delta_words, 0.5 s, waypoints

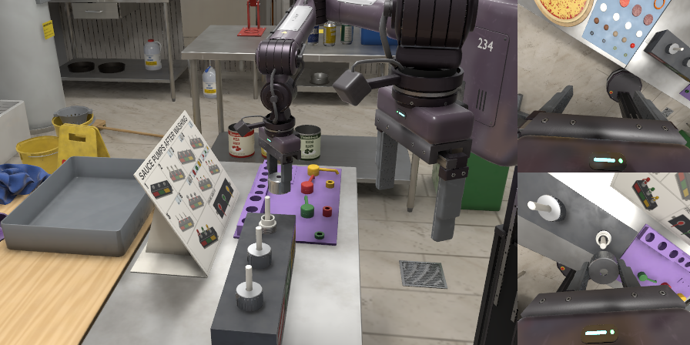R 36 572 1126, 0 100 0, -46 0 89, 50. L 165 305 546, 0 100 0, -29 0 96, 110. Base. Camera 1601, -1 44 90, 100 2 0

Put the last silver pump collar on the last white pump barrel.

R left 25 down 13 near 12 close 8 L right 0 B500500500
